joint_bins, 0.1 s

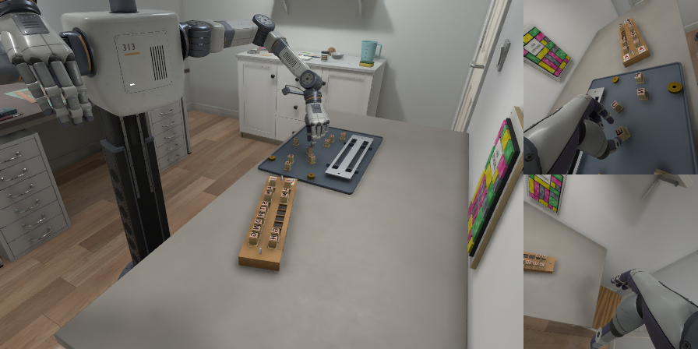R joints 99 74 -63 120 -97 93 -137, 470 -328 1261, 0 0 -100, 100 0 0, 96, tips 15 -12 123, 21 106 124, 4 106 125, -13 107 122, -28 104 102. L joints 78 96 -107 104 116 -33 -51, 407 469 923, 0 0 -100, -80 59 0, 16, tips 15 -25 125, 15 -68 125, 6 -43 74, -10 -40 66, -21 -39 59. Torso joints 771. Base. Camera 1046 -487 1434, -59 63 -50, 73 69 1

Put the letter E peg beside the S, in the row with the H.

128 128 128 128 128 128 128 255 128 128 128 128 128 128 128 128 128 128 128 128 128 128 128 128 128 128 128 128 128 128 41 128 128 128 128 128 128 128 128 128 128 128 128 128 128 128 128 128 128 128
